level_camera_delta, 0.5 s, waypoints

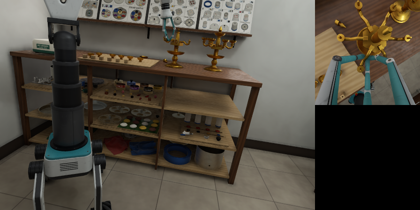R 85 18 1536, 23 97 10, 35 1 -94, 4, tips 0 -17 198, 3 3 200, -4 3 199. Base. Camera 1016, 3 33 94, 100 -10 0

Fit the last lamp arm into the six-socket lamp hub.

R502503502489500505513t500518493i475485487m522486488
